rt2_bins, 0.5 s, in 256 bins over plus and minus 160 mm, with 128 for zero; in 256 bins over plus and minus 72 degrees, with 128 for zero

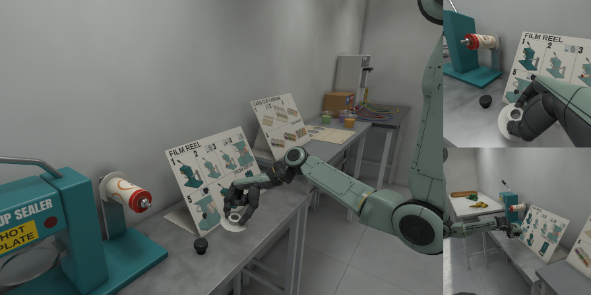R 510 56 832, 3 49 -87, 98 15 11, 18, tips 20 30 149, 20 81 150, 8 54 76, -14 51 67. Base. Camera 49 597 1297, 66 -69 -32, -73 -69 -1

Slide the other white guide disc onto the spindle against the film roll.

0 134 181 156 100 102 161 249 128 128 128 128 128 128 128 128 128 128 128 128 128 128 128
